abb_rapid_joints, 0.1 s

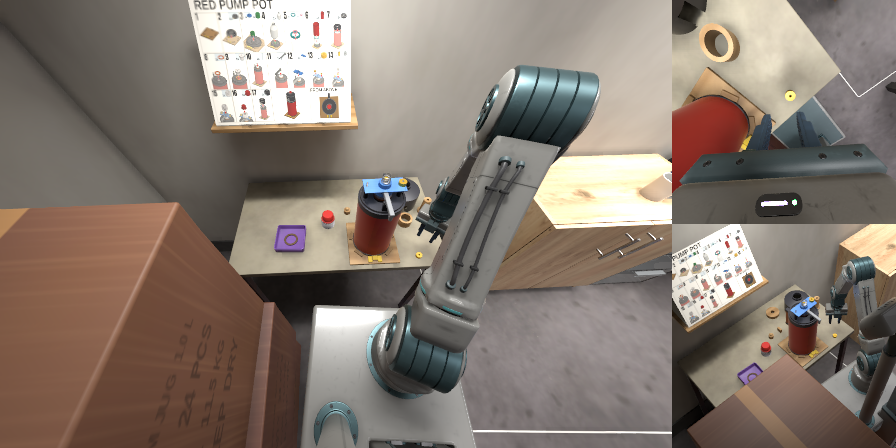R joints 19 32 -3 123 5 25 10, 442 -153 836, -1 1 -100, -58 -81 0, 36. Torso joints 510. Base. Head 2 54. Camera -4 153 1512, 58 2 -81, 4 -100 0
MoveAbsJ [19.0,32.2,-3.4,123.5,4.7,25.0,9.6], vmax, fine, tool0;
g_MoveTo 35.7;
Set_torso [510.3];
Set_base [0.0,0.0,0.0];
Set_head [2.2,54.3];

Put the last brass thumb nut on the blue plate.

MoveAbsJ [22.0,39.4,-1.5,123.4,3.6,17.8,4.7], vmax, fine, tool0;
